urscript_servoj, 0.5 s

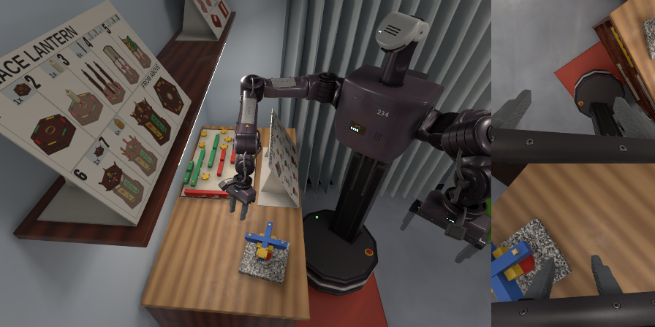R joints 95 45 -105 89 -61 -6 -45, 596 -223 970, 34 11 -93, 0 -99 -12, 47. L joints 158 37 -148 94 -83 48 123, 458 306 1233, 0 1 -100, 0 -100 -1, 110. Torso joints 769. Base. Camera 981 235 1806, -50 -52 -69, -70 71 -3
servoj([1.6555, 0.7848, -1.8269, 1.5563, -1.0584, -0.1075, -0.7851]) # right
rq_move(145) # right
servoj([2.7523, 0.6438, -2.5845, 1.6486, -1.4442, 0.8333, 2.1553]) # left
rq_move(0) # left
set_torso([0.769])
set_base([0.000, 0.000, 0.0000])

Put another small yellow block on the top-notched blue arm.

servoj([1.6014, 1.0177, -1.8140, 1.5403, -1.1050, -0.0733, -0.6842]) # right
rq_move(152) # right
servoj([2.7517, 0.6435, -2.5854, 1.6473, -1.4437, 0.8328, 2.1540]) # left
set_base([0.000, 0.000, -0.0001])
